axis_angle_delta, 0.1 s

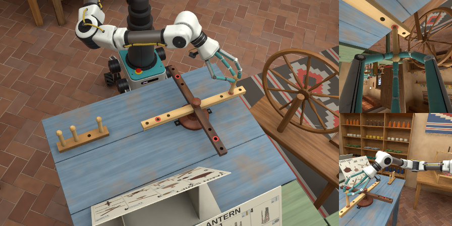R 711 139 185, 50 57 -65, -40 82 41, 16, tips 0 -13 198, 13 8 199, -13 8 199. Base. Camera 1384 -469 1187, -50 25 -83, 38 92 5

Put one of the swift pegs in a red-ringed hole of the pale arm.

position: 0.0 0.0 -1.1; gripper: 0.1; thumb: 0.0 1.3 -0.4; index: -2.2 -1.2 -1.0; middle: 1.9 -1.1 -0.8
base: 0.0 0.0 0.0
